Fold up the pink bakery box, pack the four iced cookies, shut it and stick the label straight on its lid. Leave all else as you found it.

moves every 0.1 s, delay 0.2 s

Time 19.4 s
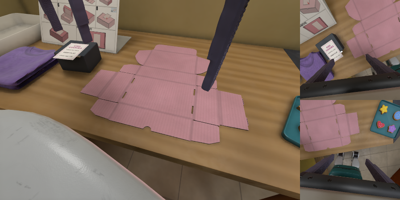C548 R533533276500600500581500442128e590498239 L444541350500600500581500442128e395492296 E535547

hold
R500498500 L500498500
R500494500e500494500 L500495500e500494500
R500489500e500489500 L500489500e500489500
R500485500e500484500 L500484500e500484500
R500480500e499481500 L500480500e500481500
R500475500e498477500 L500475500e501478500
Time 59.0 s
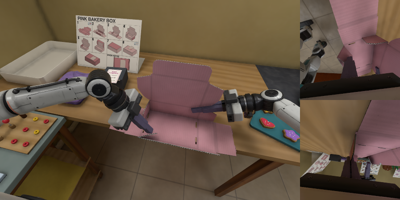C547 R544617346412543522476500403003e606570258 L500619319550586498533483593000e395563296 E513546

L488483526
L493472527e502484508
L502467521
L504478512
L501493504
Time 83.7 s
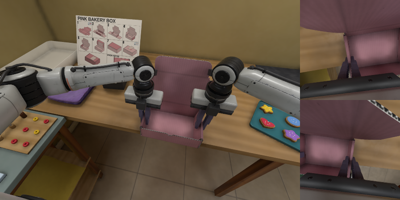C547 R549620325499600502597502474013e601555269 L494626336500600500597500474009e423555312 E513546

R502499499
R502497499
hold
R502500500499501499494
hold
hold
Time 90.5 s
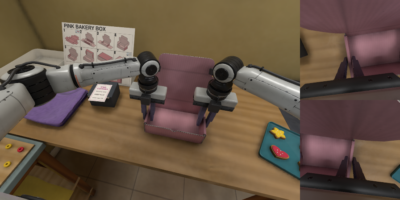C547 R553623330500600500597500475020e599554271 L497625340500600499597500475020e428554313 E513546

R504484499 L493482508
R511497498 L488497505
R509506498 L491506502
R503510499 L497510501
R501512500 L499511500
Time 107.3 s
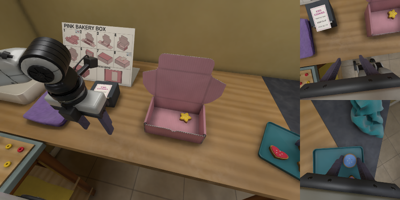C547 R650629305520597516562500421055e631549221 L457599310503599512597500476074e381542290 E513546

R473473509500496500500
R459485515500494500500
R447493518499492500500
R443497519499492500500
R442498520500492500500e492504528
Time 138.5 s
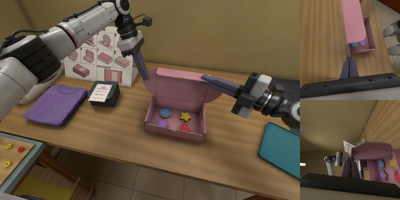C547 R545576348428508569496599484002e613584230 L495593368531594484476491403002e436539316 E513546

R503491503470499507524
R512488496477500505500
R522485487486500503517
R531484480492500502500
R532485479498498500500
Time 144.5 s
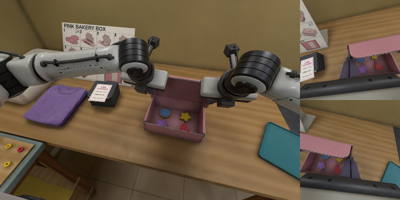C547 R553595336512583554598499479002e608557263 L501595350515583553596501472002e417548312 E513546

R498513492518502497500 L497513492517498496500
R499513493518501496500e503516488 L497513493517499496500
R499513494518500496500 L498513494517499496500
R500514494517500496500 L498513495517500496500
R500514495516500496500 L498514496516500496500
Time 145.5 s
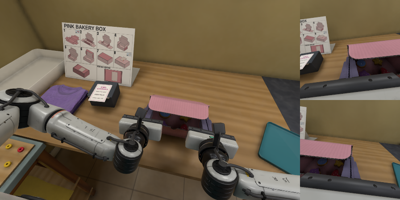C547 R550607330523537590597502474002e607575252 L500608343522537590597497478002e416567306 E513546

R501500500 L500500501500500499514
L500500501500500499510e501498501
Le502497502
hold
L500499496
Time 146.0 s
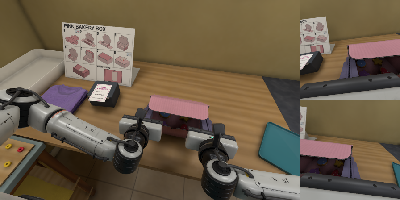C547 R550607330523537590597502474002e607575252 L500608343522537590597497477002e416567306 E513546

L496492480
L489486466
L478485472e488498496
L468485490500500501500e471485495
L470481512497505505500e454467491
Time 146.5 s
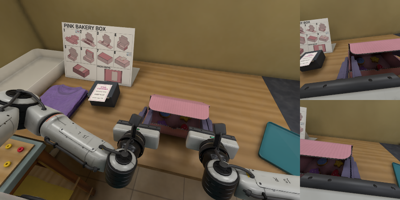C547 R551607330523537590597503474002e608575252 L498604335522537590597497477012e415568305 E513546

L478477526494511510500e447451487
L491470524491517514500e455441486
L502466513489521516506
L512470493488524518500
L518479472486526519515
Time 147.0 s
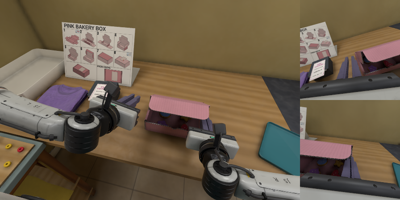C547 R551607330523537590597503474002e608575252 L486591341532550580590510459012e394548300 E513546

L525489472486527521500
L532495485486527521509
R500501501500500500500 L539499494485527521500
L542501497485527521509
L543501497486527521500
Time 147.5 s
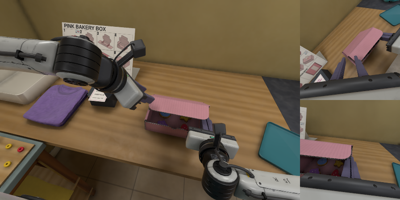C547 R551607330523537590597502474002e608575252 L499582332539580546553522418036e396526302 E513546

L544501497486527521509e573485519
L541500497487526519500
L537499499488524518500
R500500500 L533501500490521516505
L528506500492518513500
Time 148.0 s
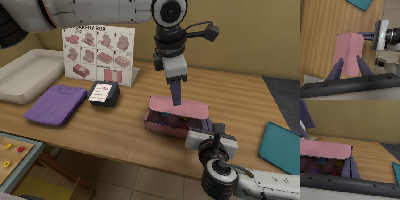C547 R550607330523537590597502474002e607575252 L522582330516598507500507400054e432517313 E513546

L519513500494513509500
L509521501498506504500
R500500500500500500514 L502521502
R500500500500500500510 L500512501
L500503501
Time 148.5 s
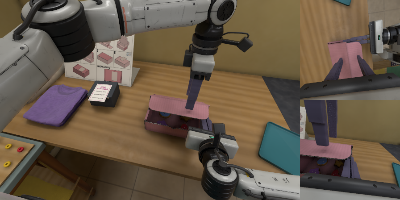C547 R550607330523537590597502474002e607575252 L533588330498600493475493403059e462522310 E513546

R500500500501500501500 L500501501500500500500
R498497493e500498501
R494490476e499501500
R496484465e502502495 L500500500
R512486467e514496485
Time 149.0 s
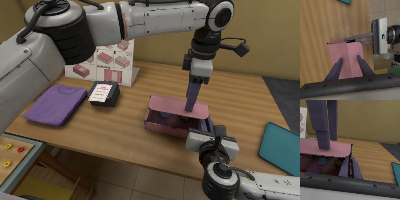C547 R550606327523536590597503474012e608575252 L533590330498600493475493403059e462524311 E513546

R528489479497500501500e527483477
R536494495491499503500e535469472
R534497506484498506500e534463471
R526501511478498508500e524469478
R518503512475497510504
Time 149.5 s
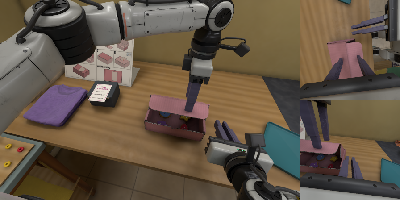C547 R561600316521545587597504475012e618568243 L533590330499600493476493403059e462524311 E513546

R514503515473496512500e508478496
R512503518472496513500e502485506
R507505528474495516509
R501506542480494519500
R497506549486494520508
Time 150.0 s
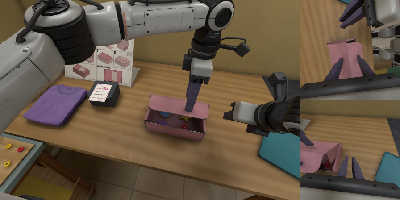C547 R570601325502583556597513477022e626554238 L533590330499600494476493403058e462524311 E513546

R496506545489495518500
R496507540490496515500
R493508538491496514505
R487511535493496513500
R480515532494497513500
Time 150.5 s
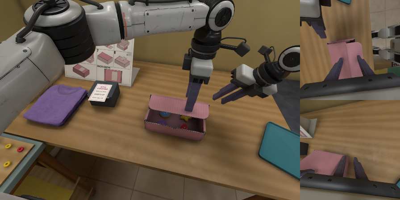C547 R569604350468589532590540480035e616554255 L533590330499600494476493403059e462524311 E513546

R470521524496498512500
R460526515499499510500
R454529510501500509500
R453529510502501510500
R461523504502500508500
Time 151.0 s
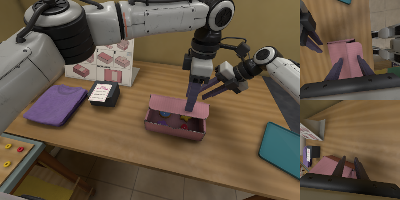C547 R553613363446581524579559481035e596558272 L533590330499600493476493403059e462524311 E513546

R474514494501500505500e500513494
R487506492
R496503495
hold
hold
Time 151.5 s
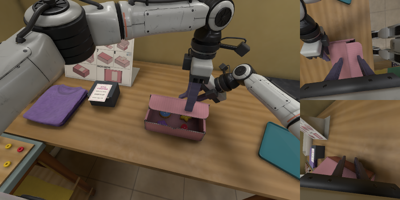C547 R538622363438574526572567482035e590566272 L533590330499600494476493403059e462524311 E513546

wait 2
L500508501
L500515502501500500503
L501517502504500499500e496503502
L501514502509500498497e490495502
L501510503514500497497e487494503
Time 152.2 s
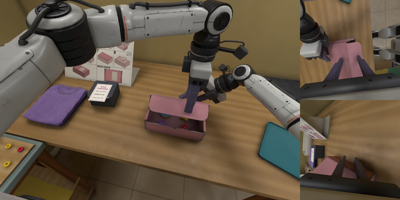C547 R538622363438574526572567482035e590567271 L533593330499600494476494403059e462525311 E513546

L500508503516500496500e485493503
L500507503516500496500e488490501
L501506504515500496497e493491500
L501506504514500497500e495494500
L500505504514500497500
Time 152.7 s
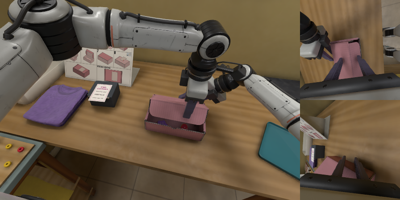C547 R538622363438574526572567482035e590567272 L533598331504599514476515404059e456522312 E513546

L500503503509500498508
hold
L501500503501499499497
hold
hold
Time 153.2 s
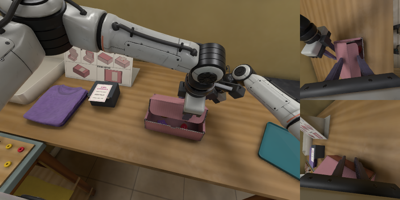C547 R538622363438574526572567482035e590567272 L533600331509594534476535409056e454520312 E513546

hold
hold
L501500502500500500497
hold
L500501502501500500497
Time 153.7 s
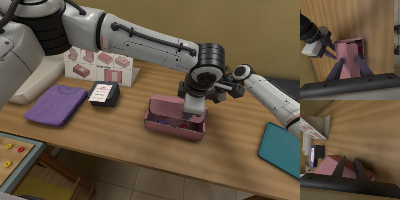C547 R538622363438574526572567482035e590567272 L533600332509593535477536409054e454520312 E513546

hold
L500501501500499500497
hold
L500502500501500500497
L500505499504500499500
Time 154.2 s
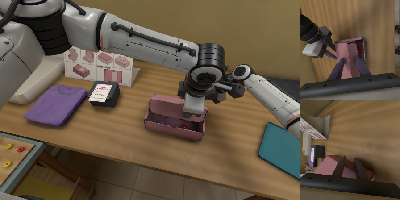C547 R538622363438574526572567482035e590567272 L533600332510593535477536410047e454520312 E513546

L499509497508500498500
L499511496510500498500
L499512497510499498500
L499512497509499498500
L499512498509500497500
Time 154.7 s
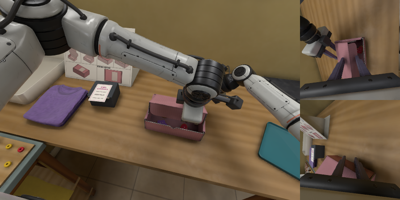C547 R538622363438574526572567482035e590567272 L533603331512589545478546414045e455520312 E513546

L499513498510500497500
L499512498509500498500
L500507499505500499500
L500503500e503500499
Le501496499
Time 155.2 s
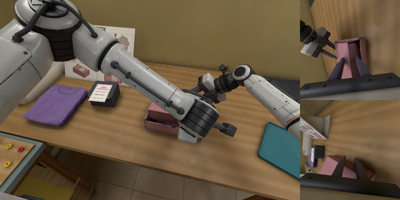C547 R538622363438574526572567482035e590567272 L533609329516579559481562424045e459523312 E513546

hold
hold
L499500498493500502510
L498500495487500504521
L498499493484500504500
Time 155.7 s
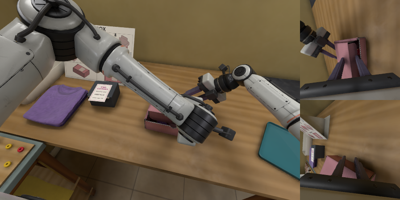C547 R538622363438574526572567482035e590567272 L533609329517577562481564425045e460522311 E513546

L497500493484500504532
L498500494484500504500
L498498493484501504528
L498497493484501504500
L498498492485500504508
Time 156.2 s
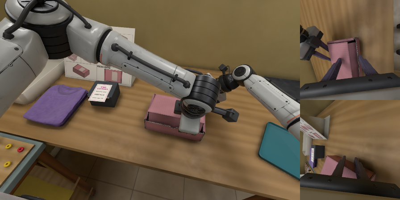C547 R538622363438574526572567482035e590567271 L531609326511591541477542412070e455522312 E513546

L498500493487500503500
L498502494489501502500
L498507496494500502500
L498513496498500501500
L499516497
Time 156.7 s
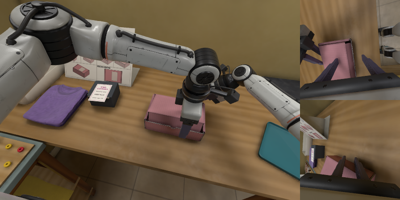C547 R538622363438574526572567482035e590567271 L530608322504599513474513404095e454526313 E513546

L499515497e502504500
hold
L500501499
L500491499
L500479499
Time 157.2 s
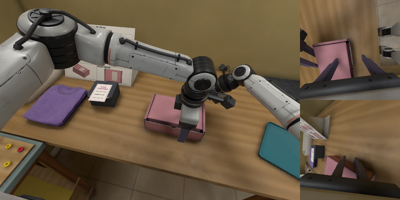C547 R538622363438574526572567482035e590567271 L530614321504599512474512404095e455528313 E513546

L500471500
L500472501
L500484500
L500495501
hold
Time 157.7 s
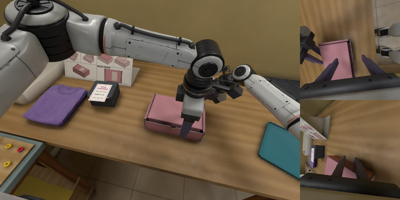C547 R538622363438574526572567482035e590567271 L530603320504599511474512404095e453523313 E513546

L500500500
R503499500 L497500503502500500489
R521490502 L480499521512501496500
R539480502501499499500 L463497540523501492478e450485502
R543472492504495492500 L454495547529502491500e444484498
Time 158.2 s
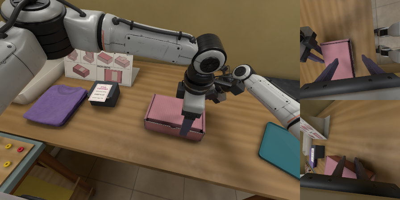C547 R538622363438574526572567482035e591567271 L530602321503599511474512404095e453522313 E513546

R541469481508491484500 L454494546530502491467
R538467473511487479500 L455493545529502491500
R534466469512485477489 L455492546529503491460
R526468464511485476500 L455492545529503491477
R517471460511485476465 L456491543529502491485
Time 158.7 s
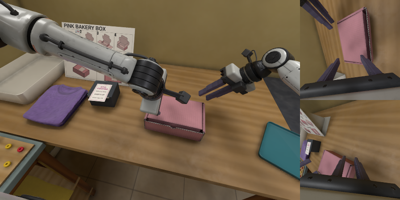C547 R560607357451582528586552498035e606558264 L506599345520579558477561424074e423518312 E513546

R504475454511485476500e525481473 L458490541528502491500
R493479450511485477500e521482474 L459490540528502491500e449547473
R492487465507490485500 L470493527520502494500e466538477
R495496486502496494500 L485497510e486518488
R499501498 L500497503502500500500e498504498
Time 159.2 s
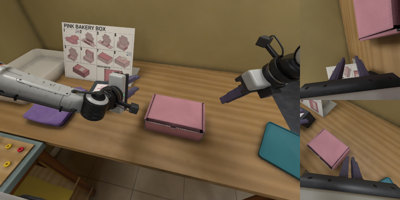C547 R566592334482590539595506530000e621548248 L483595368534535587489594466040e394537302 E513546

hold
hold
hold
hold
hold
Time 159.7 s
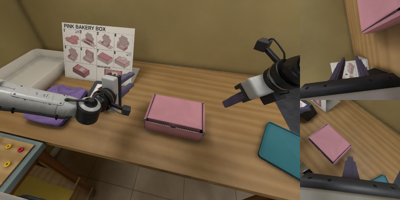C547 R565591330486591540594500534000e622548247 L480594371535528589490596473040e390541299 E513546

B498500503
B492500515
B484500533
R498499499 L498499499 B476499549
L497499499 B472498557
